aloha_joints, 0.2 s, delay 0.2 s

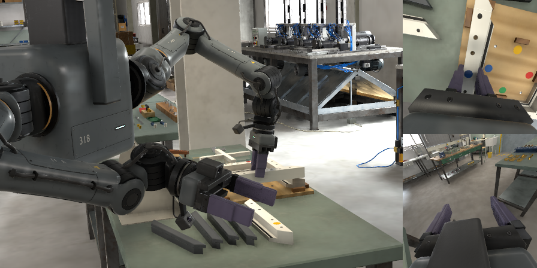R joints 90 60 -119 137 37 -73 69, 536 -202 257, 97 0 -26, 0 -100 0, 94. L joints 28 111 -56 111 -65 16 138, 222 577 84, -13 -12 -98, -66 75 0, 29. Torso joints 448. Base. Camera 896 -1079 575, -45 87 -20, 89 45 -6
[0.486, 1.946, -0.984, 1.935, -1.139, 0.286, 2.412, 0.31, 1.573, 1.044, -2.078, 2.384, 0.647, -1.274, 1.196, 1.00, 0.448, 0.000, 0.000, 0.000]

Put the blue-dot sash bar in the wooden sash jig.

[0.481, 1.933, -0.999, 1.925, -1.123, 0.275, 2.417, 0.00, 1.574, 1.043, -2.079, 2.384, 0.648, -1.274, 1.196, 1.00, 0.448, 0.000, 0.000, 0.000]
